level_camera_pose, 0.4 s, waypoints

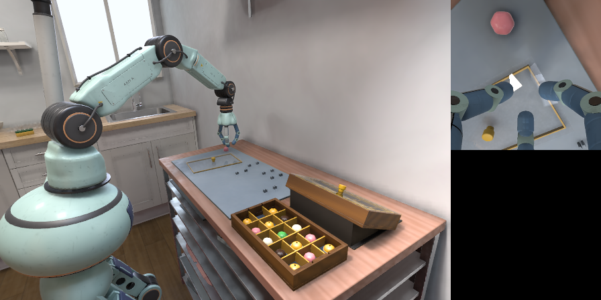R -11 352 1142, -1 100 -1, 79 0 -62, 30, tips 0 -23 147, 20 12 147, -20 11 147. Base. Camera 425, -2 32 95, 100 8 0
R497588536499600499579500438030t500500500i500500500m500500500 B500500500

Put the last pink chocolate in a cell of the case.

R493591553500600499572500431029i500499500m500499500
